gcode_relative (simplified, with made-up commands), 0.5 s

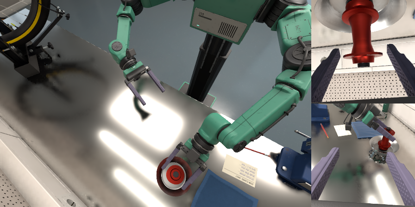R 546 -50 1108, 28 91 -29, 96 -29 -1, 80. L 726 166 1013, 81 -12 -57, 14 99 -1, 80. Camera 761 132 1574, -37 -29 -88, -57 82 -3

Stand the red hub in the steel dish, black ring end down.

T2 G91 G1 X-16.0 Y2.1 Z11.4
